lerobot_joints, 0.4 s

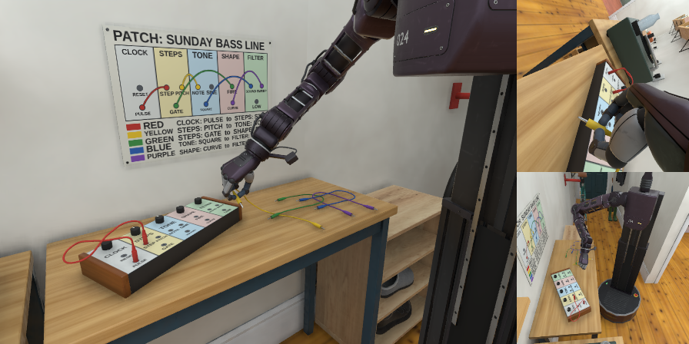R joints 9 68 -53 119 9 -40 32, 377 -253 119, 19 -25 -95, 81 59 0, 1, tips 15 27 90, 16 44 92, 5 38 53, -8 36 47, -18 35 42. Torso joints 811. Base. Camera 365 401 378, -7 -96 -28, -100 8 -2
{"j1.pos": 8.7, "j2.pos": 68.0, "j3.pos": -52.9, "j4.pos": 119.2, "j5.pos": 8.6, "j6.pos": -39.8, "j7.pos": 32.0, "grip.pos": 1, "thumb_x.pos": 15.1, "thumb_y.pos": 27.3, "thumb_z.pos": 90.3, "index_x.pos": 15.7, "index_y.pos": 44.2, "index_z.pos": 92.0, "middle_x.pos": 5.4, "middle_y.pos": 37.5, "middle_z.pos": 52.6, "ring_x.pos": -8.4, "ring_y.pos": 35.9, "ring_z.pos": 46.7, "little_x.pos": -18.1, "little_y.pos": 35.0, "little_z.pos": 42.4, "t1.pos": 811.3, "forward.pos": 0.0, "left.pos": 0.0, "turn_left.pos": 0.0}

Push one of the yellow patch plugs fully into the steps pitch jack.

{"j1.pos": 13.4, "j2.pos": 58.6, "j3.pos": -55.7, "j4.pos": 115.7, "j5.pos": -6.3, "j6.pos": -43.2, "j7.pos": 18.3, "grip.pos": 0, "thumb_x.pos": 15.3, "thumb_y.pos": 33.2, "thumb_z.pos": 87.5, "index_x.pos": 16.7, "index_y.pos": 38.2, "index_z.pos": 89.0, "middle_x.pos": 5.4, "middle_y.pos": 37.5, "middle_z.pos": 52.5, "ring_x.pos": -8.8, "ring_y.pos": 35.4, "ring_z.pos": 47.2, "little_x.pos": -17.8, "little_y.pos": 35.0, "little_z.pos": 42.4, "t1.pos": 811.3, "forward.pos": 0.1, "left.pos": 0.1, "turn_left.pos": 0.0}
